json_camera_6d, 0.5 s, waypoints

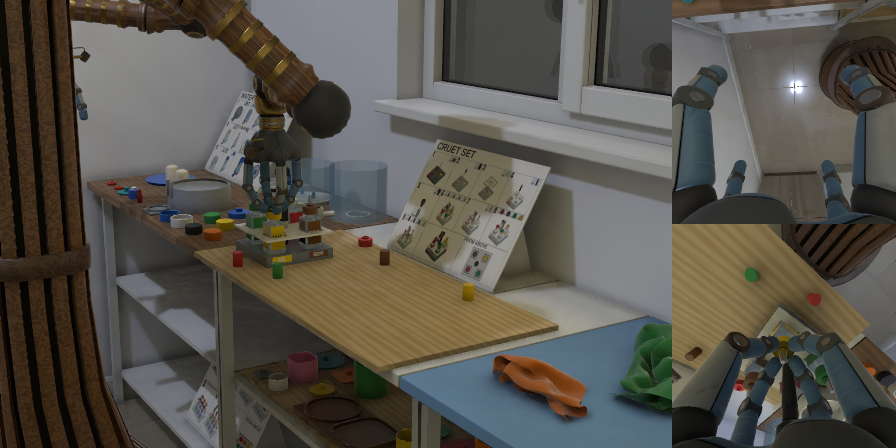R -146 -44 2346, 1 97 25, -37 -23 90, 25, tips 0 -22 179, 22 0 179, 1 22 179, -22 4 179. L -772 -299 2698, 0 97 25, 94 8 -32, 195, tips 0 110 179, 110 0 179, 0 -110 179, -110 0 179. Base. Camera 698, 0 -97 -25
{"right": {"position": [-0.146, -0.044, 2.346], "rotation": [-0.928, 0.099, -0.360, -0.373, -0.232, 0.898], "gripper": 0.025, "thumb": [0.000, -0.022, 0.179], "index": [0.022, 0.000, 0.179], "middle": [0.001, 0.022, 0.179], "ring": [-0.022, 0.004, 0.179]}, "left": {"position": [-0.772, -0.299, 2.698], "rotation": [0.328, -0.240, 0.914, 0.945, 0.085, -0.317], "gripper": 0.195, "thumb": [0.000, 0.110, 0.179], "index": [0.110, 0.000, 0.179], "middle": [0.000, -0.110, 0.179], "ring": [-0.110, 0.000, 0.179]}, "base": [0.000, 0.000, 0.000]}

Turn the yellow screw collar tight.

{"right": {"position": [-0.146, -0.048, 2.345], "rotation": [-0.979, 0.053, -0.195, -0.202, -0.246, 0.948], "gripper": 0.024, "thumb": [0.000, -0.022, 0.178], "index": [0.022, 0.000, 0.179], "middle": [0.000, 0.021, 0.179], "ring": [-0.022, -0.001, 0.179]}, "left": {"position": [-0.771, -0.300, 2.699], "rotation": [0.328, -0.240, 0.914, 0.945, 0.085, -0.317], "gripper": 0.195, "thumb": [0.000, 0.110, 0.179], "index": [0.110, 0.000, 0.179], "middle": [0.000, -0.110, 0.179], "ring": [-0.110, 0.000, 0.179]}, "base": [0.000, 0.000, 0.000]}
